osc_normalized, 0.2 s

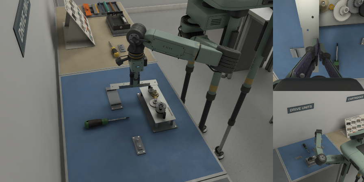R 586 194 132, 0 0 -100, 9 100 0, 1. Base. Camera 831 999 814, -23 -72 -66, -96 28 2

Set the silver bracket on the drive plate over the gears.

[-0.097, 0.097, 0.010, 0.001, -0.002, -0.546, 1.00, 0.000, 0.000, 0.000]
